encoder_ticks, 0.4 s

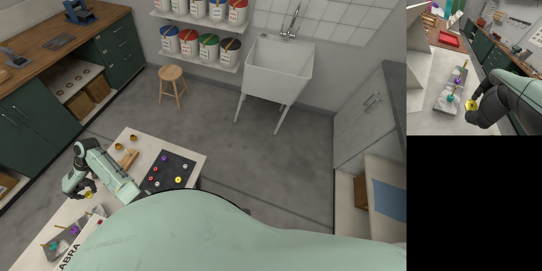R joints -30 28 69 38 -90 -67, 495 394 136, -13 -2 -99, -21 98 1, 16, tips 20 30 149, 20 79 150, 8 52 81, -13 50 71. Torso joints 841. Base. Camera 98 -23 953, 53 -18 -83, -32 -95 0
1708,2361,2836,2480,1019,1284,16,20,30,149,20,79,150,8,52,81,-13,50,71,841,0,0,2048

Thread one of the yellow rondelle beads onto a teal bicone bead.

1599,2410,2774,2478,1074,1330,1,20,37,148,21,73,149,8,52,81,-13,50,71,841,0,0,2048
